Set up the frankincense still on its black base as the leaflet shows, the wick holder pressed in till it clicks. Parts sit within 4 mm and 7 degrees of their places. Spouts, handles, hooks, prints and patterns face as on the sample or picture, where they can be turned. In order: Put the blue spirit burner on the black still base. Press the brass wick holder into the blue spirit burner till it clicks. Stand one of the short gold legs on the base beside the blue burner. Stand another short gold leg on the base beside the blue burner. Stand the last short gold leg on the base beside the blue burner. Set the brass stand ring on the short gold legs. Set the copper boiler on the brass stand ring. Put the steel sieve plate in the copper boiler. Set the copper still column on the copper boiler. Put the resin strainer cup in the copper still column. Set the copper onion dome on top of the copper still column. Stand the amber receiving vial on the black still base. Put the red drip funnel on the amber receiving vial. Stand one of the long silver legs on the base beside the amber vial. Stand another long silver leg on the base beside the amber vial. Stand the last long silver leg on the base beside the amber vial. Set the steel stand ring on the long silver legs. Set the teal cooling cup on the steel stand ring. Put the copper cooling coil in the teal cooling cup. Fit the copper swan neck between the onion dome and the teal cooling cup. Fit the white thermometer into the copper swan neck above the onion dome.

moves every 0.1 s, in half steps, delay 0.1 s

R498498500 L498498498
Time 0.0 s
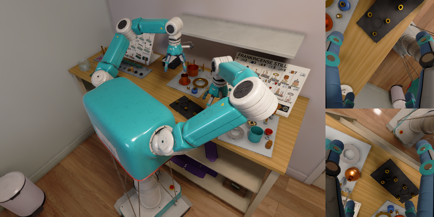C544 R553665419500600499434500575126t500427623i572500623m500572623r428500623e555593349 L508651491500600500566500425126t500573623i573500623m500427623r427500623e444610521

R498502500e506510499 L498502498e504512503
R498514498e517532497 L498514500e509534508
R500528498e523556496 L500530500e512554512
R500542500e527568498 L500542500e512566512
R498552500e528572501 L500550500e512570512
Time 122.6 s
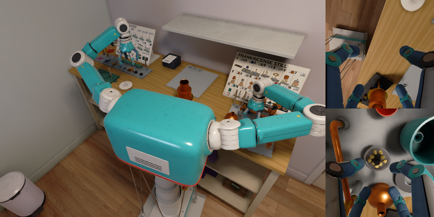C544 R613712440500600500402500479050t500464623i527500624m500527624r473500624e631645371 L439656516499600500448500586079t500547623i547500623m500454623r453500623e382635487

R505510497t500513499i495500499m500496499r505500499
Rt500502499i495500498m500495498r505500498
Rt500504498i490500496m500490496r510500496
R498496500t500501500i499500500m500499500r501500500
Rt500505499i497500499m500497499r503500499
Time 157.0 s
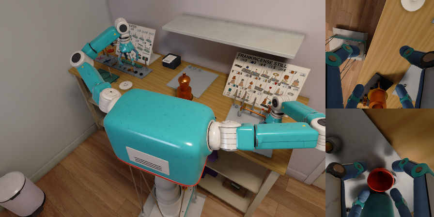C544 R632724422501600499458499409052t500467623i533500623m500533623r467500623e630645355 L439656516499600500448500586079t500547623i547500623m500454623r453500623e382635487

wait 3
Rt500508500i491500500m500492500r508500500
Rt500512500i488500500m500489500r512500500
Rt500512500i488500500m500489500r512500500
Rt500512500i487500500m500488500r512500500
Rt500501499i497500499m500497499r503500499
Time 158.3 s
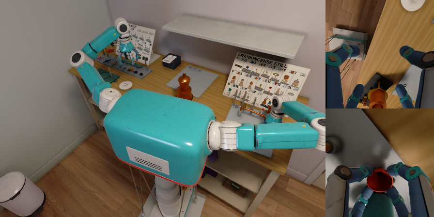C544 R632724422501600499458499409034t500477623i523500623m500524623r476500623e630645355 L439656516499600500448500586079t500547623i547500623m500454623r453500623e382635487

R491456505r513500495
R479438515
R459434528
R435442536
R416456541
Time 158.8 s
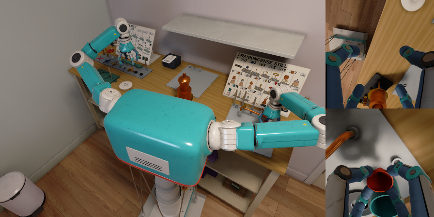C544 R626710427501600499458500409034t500477623i523500623m500524623r476500623e630642356 L439656516499600500448500586079t500547623i547500623m500454623r453500623e382635487

R408470543
R404482543
R400490540e499512577
R398494538
R400496538
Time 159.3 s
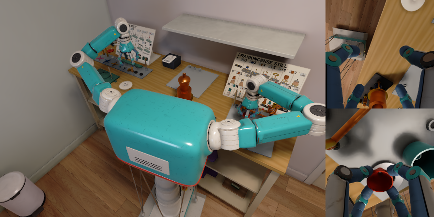C544 R600705439501600499458500409034t500477623i523500623m500524623r476500623e631645373 L439656516499600500448500586079t500547623i547500623m500454623r453500623e382635487

R400498538
R400498538
R400498540
R400498540
R402502540
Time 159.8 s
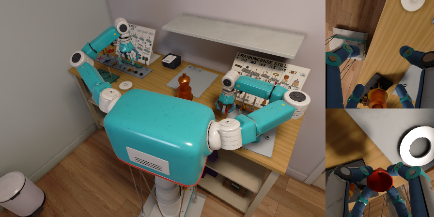C544 R573705451501600500458500409034t500477623i523500623m500524623r476500623e625650398 L439656516499600500448500586079t500547623i547500623m500454623r453500623e382635487

R402506538
R411510536
R424510530
R444508521
R463506512
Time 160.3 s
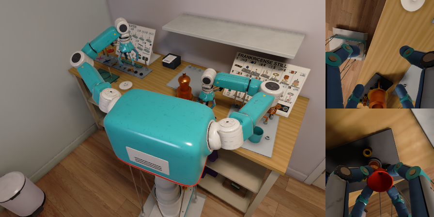C544 R549708461501600500458500409034t500477623i523500623m500524623r476500623e610654421 L439656516499600500448500586079t500547623i547500623m500454623r453500623e382635487

R479502505
R492500501
hold
hold
hold
hold
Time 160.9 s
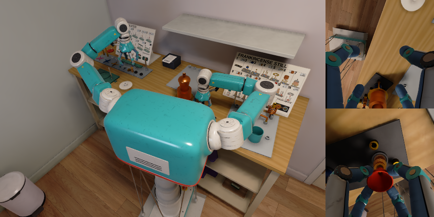C544 R546709462501600500458500409034t500477623i523500623m500524623r476500623e606655425 L439656516499600500448500586079t500547623i547500623m500454623r453500623e382635487

hold
hold
R500496498
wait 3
R500500498
R500502498500500502500
R500504500
R500506500
R498510498
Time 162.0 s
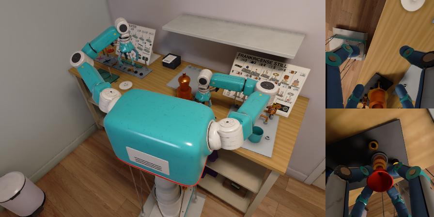C544 R546709462500600500458500409034t500477623i523500623m500524623r476500623e607656425 L439656516499600500448500586079t500547623i547500623m500454623r453500623e382635487

R498510498
R500508498
R500508500
R498508500
R498504498
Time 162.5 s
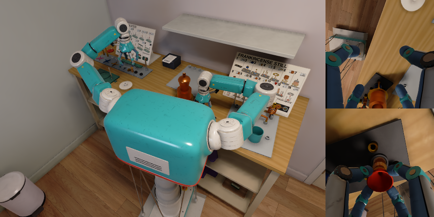C544 R546712462500600500458500409034t500477623i523500623m500524623r476500623e607657425 L439656516499600500448500586079t500547623i547500623m500454623r453500623e382635487

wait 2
Rt500507497i489500496m500489496r510500496
Rt500503499i496500499m500496499r504500499
R500496498t500499500i501500500m500501500r499500500
Rt500498500i502500500m500502500r498500500
Rt500497500i503500500m500503500r497500500
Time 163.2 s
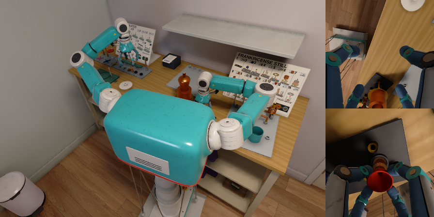C544 R546713462500600500458500409036t500476623i524500623m500525623r475500623e607658425 L439656516499600500448500586079t500547623i547500623m500454623r453500623e382635487

R498496500t500496500i504500500m500504500r496500500
R498486500t500493500i507500500m500507500r493500500e502484500
R502470500500498500500m500505500e500480500
R517452505500494500500e510472491
R535440512500488500500t500498500
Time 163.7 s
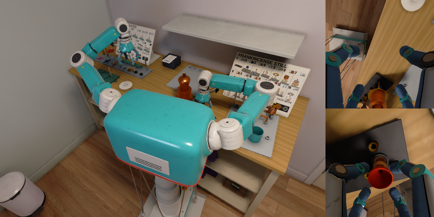C544 R546710462500600500459500409049t500469623i531500623m500531623r469500623e607655425 L439656516499600500448500586079t500547623i547500623m500454623r453500623e382634487

R559442522500484500500m500501500
R578450531500482500500
R591466536500482498500
R595476538500482498500
R595484538500482500500
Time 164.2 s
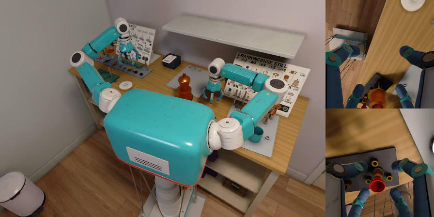C544 R563697469500600499472499404052t500467623i533500623m500533623r467500623e613648418 L439656516499600500448500586079t500547623i547500623m500454623r453500623e382635487

R597488539502480500500
R599492541502480498500
R595492540500482498500
R581496536500484498500
R568498532502486498500
